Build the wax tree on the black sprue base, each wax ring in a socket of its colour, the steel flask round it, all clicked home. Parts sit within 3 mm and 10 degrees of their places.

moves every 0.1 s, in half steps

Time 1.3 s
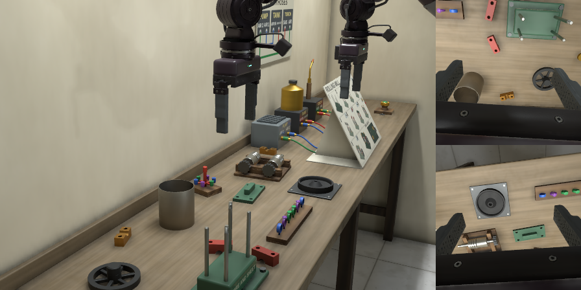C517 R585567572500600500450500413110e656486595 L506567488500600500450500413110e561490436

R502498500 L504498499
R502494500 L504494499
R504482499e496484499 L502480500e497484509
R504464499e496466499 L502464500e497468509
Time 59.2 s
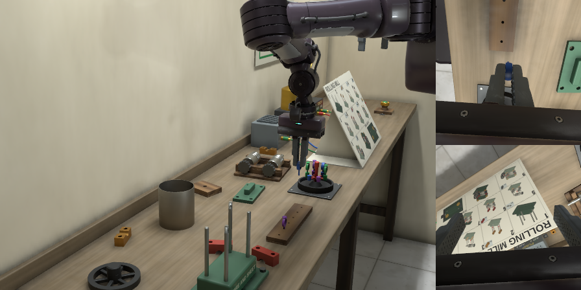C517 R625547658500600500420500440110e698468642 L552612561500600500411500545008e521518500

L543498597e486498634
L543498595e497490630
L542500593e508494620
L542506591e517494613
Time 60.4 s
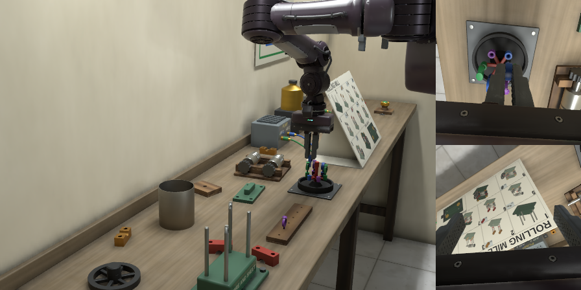C517 R625547658500600500420500440110e698468642 L567618596500600500411500546008e524519544

L502500500
L502512500
L500522498
L499524496
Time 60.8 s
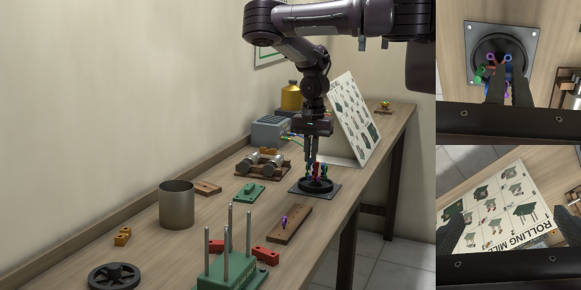C517 R625547658500600500420500440110e698468642 L567622596500600500411500546008e525520545

L502522498
L502518498
L502516498
L502514498
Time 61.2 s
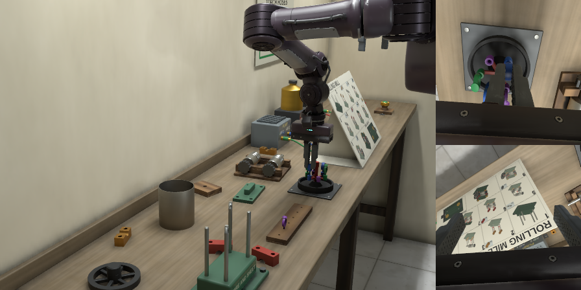C517 R625547658500600500420500440110e698468642 L567626596500600500411500546008e525523545

L500514500
L500514500
L502516498
L502510498
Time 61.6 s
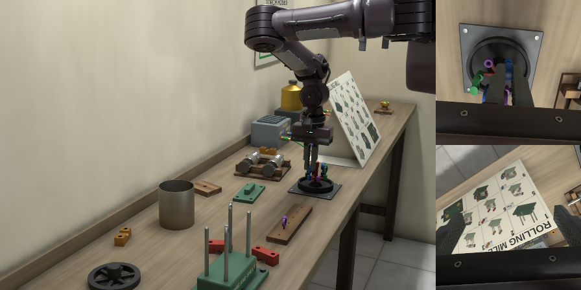C517 R625547658500600500420500440110e698468642 L567627596500600500411500546008e525524546

L502506498
L500500500
L502496498
hold
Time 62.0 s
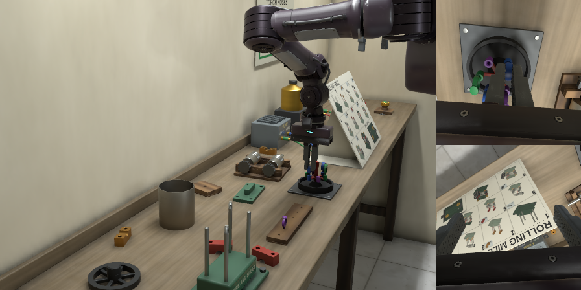C517 R625547658500600500420500440110e698468642 L567627596500600500411500546008e525524545

hold
L502496500502500500510
L500498500502500500508
hold
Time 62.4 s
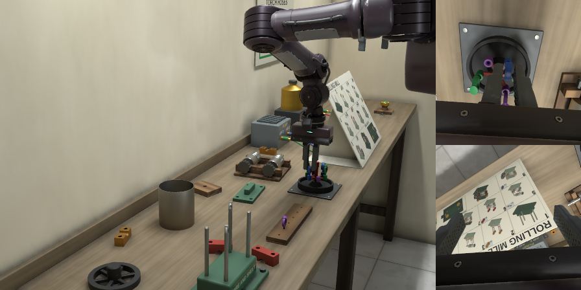C517 R625547658500600500420500440110e698468642 L567627596500600500411500546018e525524545

L502496498
L502486498e501488504
L499474496
L496466484
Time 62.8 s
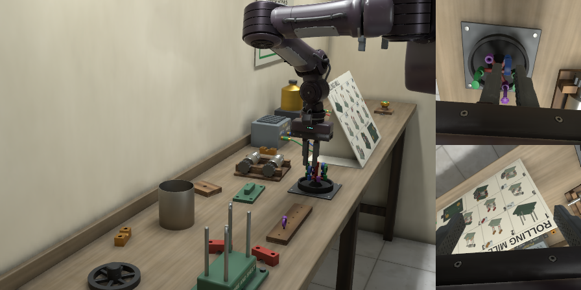C517 R625547658500600500420500440110e698468642 L567624596500600501411500546016e525522545

L489462465
L477470441
L467482418
L462492407
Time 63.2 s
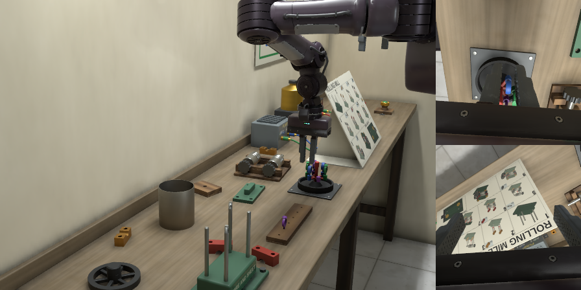C517 R625547658500600500420500440110e698468642 L561617582500600501411500546016e520518531

L461498405e488488397
L463500402498498500500
L463498404
L463500404
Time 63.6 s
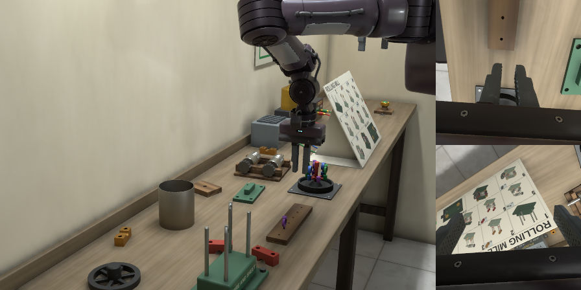C517 R625547658500600500420500440110e698468642 L552617561500600500411500546016e520516506

L463500404
L463500404
L463500404
L464508406
